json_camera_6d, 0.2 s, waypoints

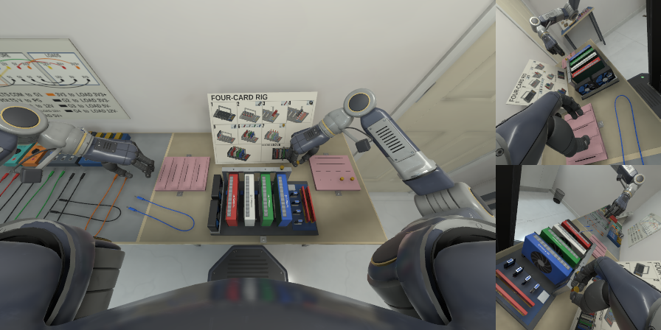R 173 -12 570, 0 54 84, -98 15 -10, 6, tips 15 36 124, 24 57 125, 6 57 125, -10 42 56, -22 42 51. L -333 27 502, 0 54 84, -98 15 -10, 39, tips 15 -20 124, 23 -73 125, 7 -74 125, -10 -40 66, -21 -39 59. Base. Head 0 57. Camera 645, 0 -54 -84
{"right": {"position": [0.173, -0.012, 0.570], "rotation": [0.179, 0.827, -0.533, -0.984, 0.151, -0.096], "gripper": 0.006, "thumb": [0.015, 0.036, 0.124], "index": [0.024, 0.057, 0.125], "middle": [0.006, 0.057, 0.125], "ring": [-0.010, 0.042, 0.056], "little": [-0.022, 0.042, 0.051]}, "left": {"position": [-0.333, 0.027, 0.502], "rotation": [0.176, 0.830, -0.529, -0.984, 0.148, -0.096], "gripper": 0.039, "thumb": [0.015, -0.020, 0.124], "index": [0.023, -0.073, 0.125], "middle": [0.007, -0.074, 0.125], "ring": [-0.010, -0.040, 0.066], "little": [-0.021, -0.039, 0.059]}, "base": [0.000, 0.000, 0.000], "head": [-0.001, 0.999]}

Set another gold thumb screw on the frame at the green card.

{"right": {"position": [0.125, -0.020, 0.551], "rotation": [0.179, 0.828, -0.532, -0.984, 0.149, -0.099], "gripper": 0.000, "thumb": [0.016, 0.046, 0.121], "index": [0.022, 0.051, 0.123], "middle": [0.006, 0.052, 0.123], "ring": [-0.010, 0.043, 0.056], "little": [-0.021, 0.041, 0.052]}, "left": {"position": [-0.333, 0.027, 0.502], "rotation": [0.176, 0.830, -0.528, -0.984, 0.148, -0.096], "gripper": 0.039, "thumb": [0.015, -0.020, 0.124], "index": [0.023, -0.073, 0.126], "middle": [0.007, -0.073, 0.125], "ring": [-0.010, -0.040, 0.066], "little": [-0.021, -0.039, 0.060]}, "base": [0.000, 0.000, 0.000], "head": [-0.003, 0.998]}
